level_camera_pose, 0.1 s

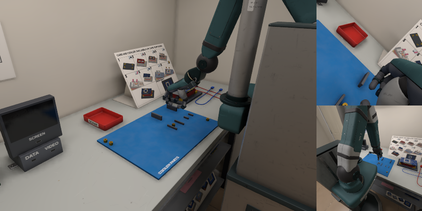R 76 382 786, 0 100 0, -79 0 61, 14, tips 18 27 107, 17 67 108, 6 44 74. Base. Camera 478, 1 43 90, 100 -2 0
R519596447500600500421500561014t500500500i500500500m500500500 B500500500

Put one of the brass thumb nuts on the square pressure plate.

R519603446500600500420500560014
